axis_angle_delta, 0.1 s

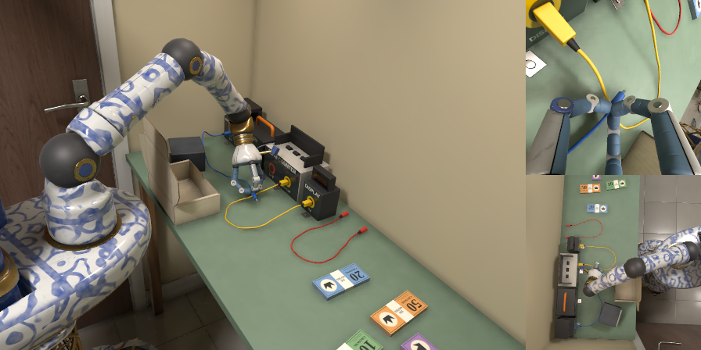R 541 -105 29, -28 -49 -83, -96 9 27, 1, tips 0 -11 132, 5 2 129, -8 5 133. Base. Camera -314 -730 745, 70 49 -52, 60 -80 6

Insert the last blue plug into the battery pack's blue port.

position: -0.1 0.0 2.0; rotation: -0.10 0.93 -0.34 0.1; gripper: 0.0; thumb: 0.0 0.9 -0.6; index: -1.0 -0.5 -0.7; middle: 1.5 -0.9 -1.2
base: 0.0 0.0 0.0
